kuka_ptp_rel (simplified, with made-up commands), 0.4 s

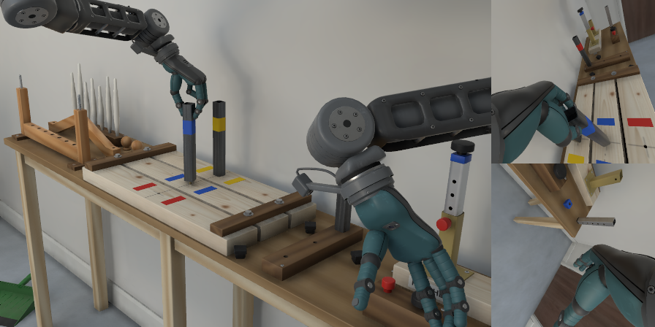R joints 0 44 -121 121 13 -104 154, -234 -244 197, -76 -11 -64, 45 -79 -41, 96, tips 15 -12 123, 21 106 124, 4 106 125, -13 107 122. L joints 24 50 -42 86 91 -68 -78, 463 280 225, -1 1 -100, -1 100 1, 10, tips 16 -35 123, 24 -68 125, 5 -52 121, -10 -43 56. Torso joints 610. Base. Camera -816 -217 565, 91 25 -33, 27 -96 1

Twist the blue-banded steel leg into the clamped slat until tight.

R: PTP_REL {A1 -0.14, A2 -0.20, A3 0.00, A4 -0.15, A5 0.01, A6 0.01, A7 0.07}
L: PTP_REL {A1 6.53, A2 -5.00, A3 -3.75, A4 -7.29, A5 -0.44, A6 -13.63, A7 -17.92}
L: GRIP(0.0)
L: SET_thumb({thumb_x -2.4, thumb_y 29.4, thumb_z 20.0})
L: SET_index({index_x 3.0, index_y -24.6, index_z 12.5})
